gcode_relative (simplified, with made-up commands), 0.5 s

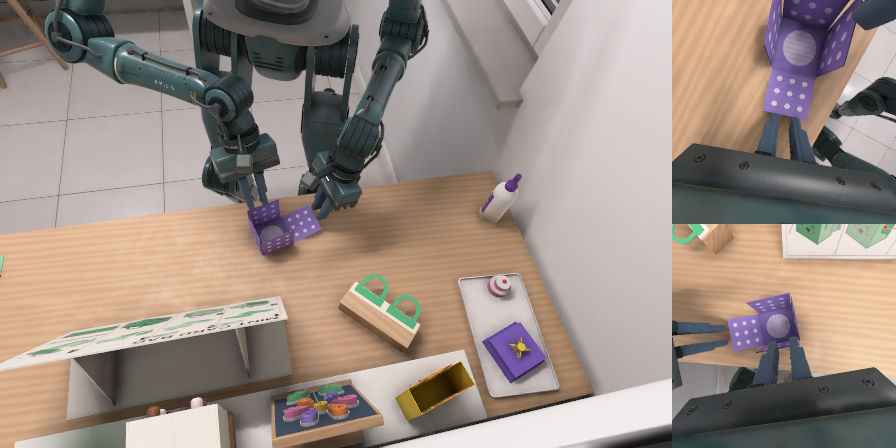R 343 53 91, 32 24 -92, 62 -79 1, 16. L 301 173 36, 18 -24 -95, -79 -61 0, 16. Base. Camera 770 230 812, -49 -2 -87, -19 98 8

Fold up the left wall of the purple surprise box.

T2 G91 G1 X-8.6 Y10.4 Z0.6 A8.1 B5.9 C0.5 S15.9
